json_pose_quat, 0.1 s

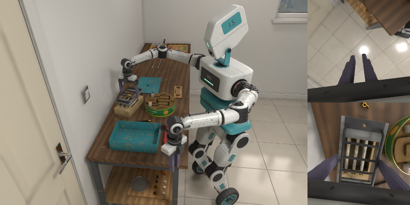R 572 -401 124, -1 0 -100, -71 71 0, 120. L 586 400 159, 0 0 -100, -91 -41 0, 21. Base. Camera 930 1078 1025, -29 -79 -54, -93 37 -3
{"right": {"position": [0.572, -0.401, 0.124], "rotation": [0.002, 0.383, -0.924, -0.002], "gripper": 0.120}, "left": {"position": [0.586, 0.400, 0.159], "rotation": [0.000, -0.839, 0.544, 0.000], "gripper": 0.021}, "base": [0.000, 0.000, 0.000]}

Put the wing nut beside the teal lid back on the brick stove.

{"right": {"position": [0.580, -0.407, 0.109], "rotation": [0.001, 0.383, -0.924, 0.002], "gripper": 0.110}}
